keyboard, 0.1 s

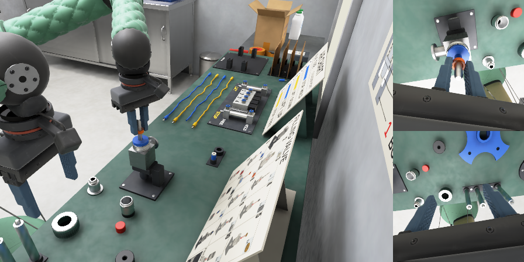R -227 346 332, 0 100 0, -31 0 -95, 79. L -138 408 619, 0 100 0, -73 0 -68, 21. Camera 1378, 2 56 83, 100 -3 0

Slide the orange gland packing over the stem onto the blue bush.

L> f5 x21
